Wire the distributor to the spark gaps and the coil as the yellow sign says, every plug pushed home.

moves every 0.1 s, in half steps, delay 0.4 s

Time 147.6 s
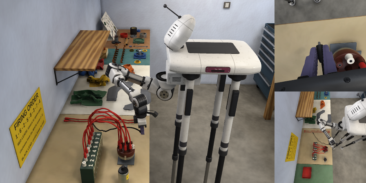C529 R507769594506600508508507401012e461701666

R438510476491494551500e508486461
R456514485494496540500e496516466
R473516491496496526500e494524476
R488512499499498514500
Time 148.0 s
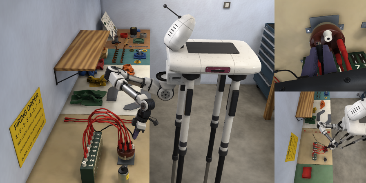C529 R492768581462593498509502400012e461699653

hold
R500500500
hold
hold
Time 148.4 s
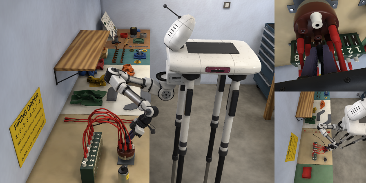C529 R483770577438578492512500401012e461700647

hold
hold
hold
hold
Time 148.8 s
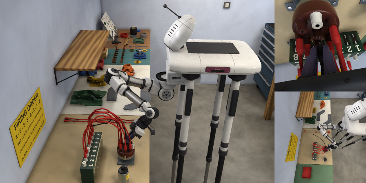C529 R482770577436576491513500401012e462700646

R500506500
R500510500
R500512500
R500510500
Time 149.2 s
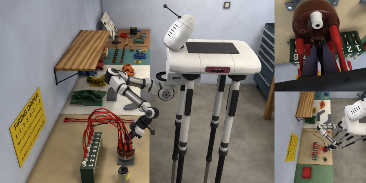C529 R482770577436577492513500401012e461700646

R500512500
R500512500
R500516500500500498500
R500520500501500496500
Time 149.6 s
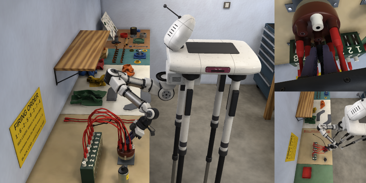C529 R482771577436577492513500401012e461701645

R500526500501500494500
R500532500502500492500
R498538500e496516501
R498542500502500490500
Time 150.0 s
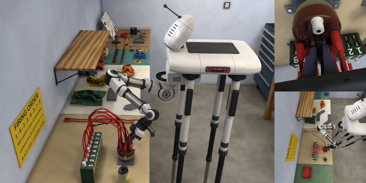C529 R482773577436576492513500401012e461702645

hold
hold
hold
hold
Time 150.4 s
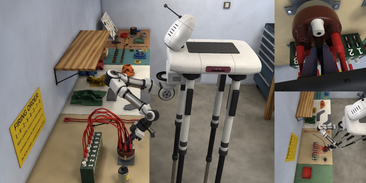C529 R482774577436576492512499401012e461703644

hold
hold
R498518500501498494500
R498506500501498496510
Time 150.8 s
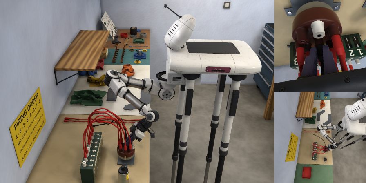C529 R482775577435576492512500401012e461703643

R498504500500500498508
hold
R498502500500500498500
R504498501
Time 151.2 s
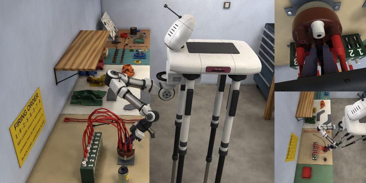C529 R482775577435576492512500401012e461703643

R520488503
R542476506501498496500e508486483
R560468509506496483500e504490493
R567468512513494466510e497502512
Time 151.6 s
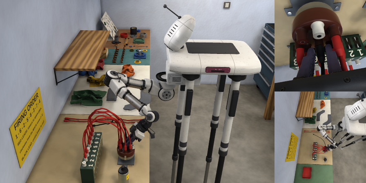C529 R482776577435576492512500401022e461703644

R563474520521486450500
R552476531527476441529
R529478550529466441500
R504480569529456449540e489538604
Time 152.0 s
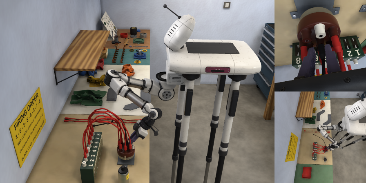C529 R489772578439579492514501401020e462701642

R473484586526450463500e504510625
R452488593518446476500e520494637
R435492595512446486500e527508641
R425496595508444492500e541504644
